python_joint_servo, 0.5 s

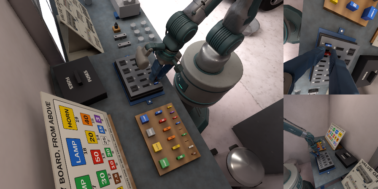R joints -17 -3 135 -4 33 102, 407 103 934, 26 4 -96, 96 13 26, 18. Torso joints 64. Camera 602 475 1524, -19 -45 -88, -96 26 7
arm.servo_j([-0.291, -0.045, 2.355, -0.073, 0.568, 1.783])
arm.gripper.move(0.018)
torso.move(0.064)

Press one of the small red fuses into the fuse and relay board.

arm.servo_j([-0.292, -0.036, 2.364, -0.075, 0.551, 1.786])
arm.gripper.move(0.008)
